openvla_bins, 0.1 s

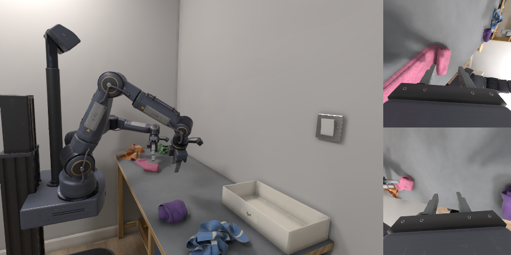R -76 175 1007, -20 80 56, 30 59 -75, 44. L -245 185 1401, 6 75 -66, 10 -66 -74, 55. Base. Camera 1231, 4 -99 -14

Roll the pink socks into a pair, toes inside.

128 128 128 128 128 128 101 128 124 126 141 128 130 128 128 128 128
